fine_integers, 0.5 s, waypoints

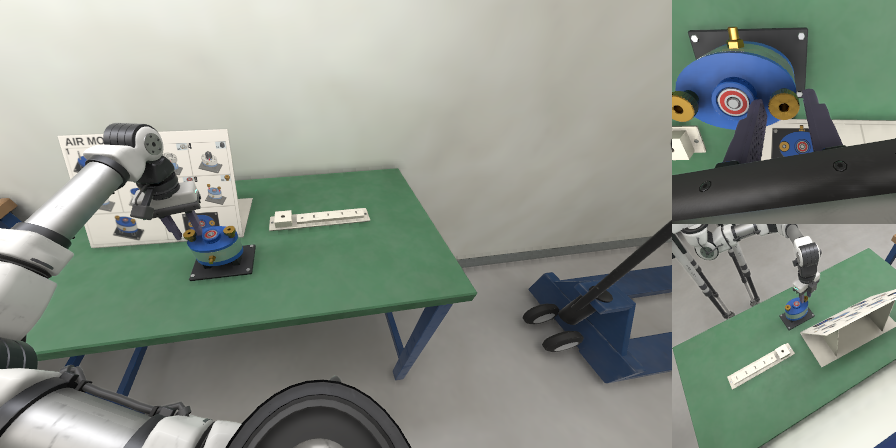R 717 273 130, 0 0 -100, -19 98 0, 35. Camera 252 -13 544, 72 -12 -69, -16 -99 0
71652,27312,13010,-2953,31274,-20,3508

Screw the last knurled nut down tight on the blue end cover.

71689,27301,13009,-14318,27963,0,3508
